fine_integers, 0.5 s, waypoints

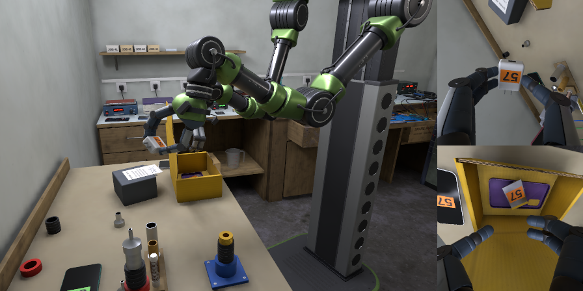R 581 -134 122, 26 10 -96, 5 99 11, 50, tips 0 -34 131, 12 33 132, -12 33 132. L 768 93 252, 60 -40 -70, -30 70 -65, 35, tips 0 26 145, 12 -26 146, -12 -26 147. Base. Camera 980 751 485, -47 -81 -34, -86 50 0
58062,-13391,12153,973,28755,1560,5043,0,-3437,13143,1152,3301,13220,-1151,3331,13209,76821,9334,25197,-6867,24100,-8076,3482,0,2598,14503,1152,-2568,14611,-1152,-2620,14655,0,0,0

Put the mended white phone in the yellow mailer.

56431,-19189,12694,8448,23720,3705,5034,0,-3437,13081,1152,3375,13296,-1151,3361,13218,76824,9330,25186,-6866,24105,-8050,1987,0,1356,14152,1151,-1478,14309,-1152,-1556,14347,-4,9,2
